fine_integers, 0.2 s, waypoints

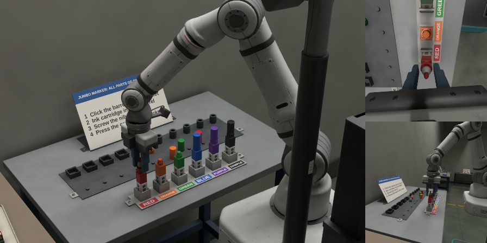R 408 299 116, 0 0 -100, -99 -16 0, 30. Base. Camera -820 907 1036, 74 -45 -49, -52 -85 -1
40834,29944,11619,-23935,20290,20,3000,0,0,0

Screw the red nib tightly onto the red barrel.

40843,29949,11599,-28662,12784,37,3000,3,1,0
